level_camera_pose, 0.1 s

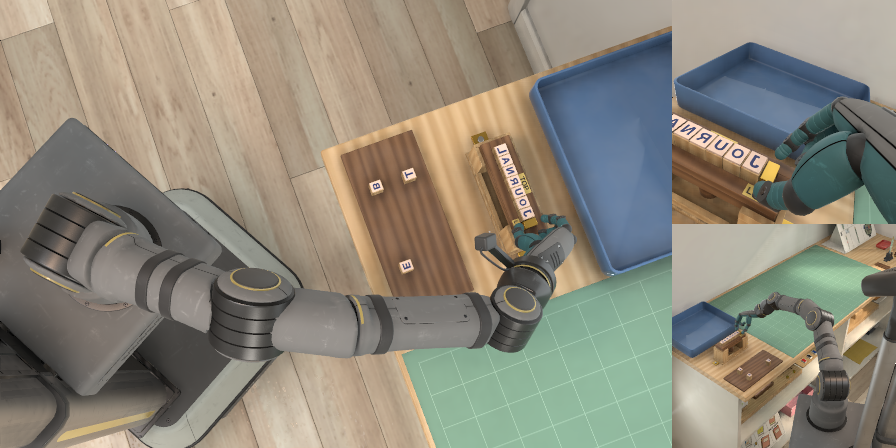R 264 1222 194, -16 86 49, 94 -2 34, 15, tips 13 20 104, 12 59 105, 6 37 63. Base. Camera 1319, -1 99 16, 100 1 0
R566806299484586549594498534015t500500500i500500500m500500500 B500500500

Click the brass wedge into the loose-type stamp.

R566806298484586549594498534013t499502500i500498500
